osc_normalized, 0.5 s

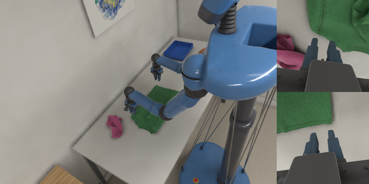R 616 -274 896, 4 0 -100, 100 1 4, 22. L 601 137 895, 7 0 -100, -100 -1 -7, 22. Base. Camera -175 901 2086, 49 -55 -68, -83 -54 -16

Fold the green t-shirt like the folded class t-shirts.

[0.001, 0.000, -0.064, 0.000, 0.000, 0.000, 0.52, 0.000, -0.001, -0.064, 0.000, 0.000, 0.000, 0.53, 0.000, 0.000, 0.000]
